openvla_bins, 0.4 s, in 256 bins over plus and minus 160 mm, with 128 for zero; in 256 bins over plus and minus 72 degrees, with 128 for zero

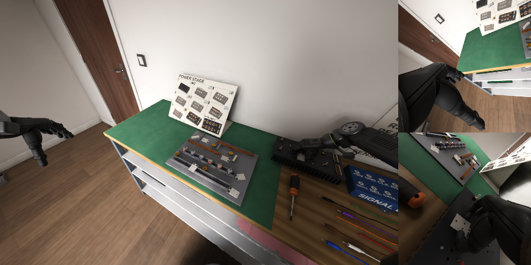R 474 114 621, 0 76 65, -87 -32 38, 15, tips 14 20 91, 14 57 91, 5 38 53, -9 36 47, -18 35 43. L -377 40 352, 0 76 65, 13 64 -75, 81, tips 13 10 103, 18 -89 104, 3 -90 105, -11 -90 102, -24 -88 86. Base. Camera 542, 0 -76 -65

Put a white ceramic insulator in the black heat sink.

128 129 129 128 128 128 0 128 128 128 128 128 128 128 128 128 128 128 128 128 128 128 128 128 128 128 128 128 255 128 128 128 128 128 128 128 128 128 128 128 128 128 128 128 128 128 128
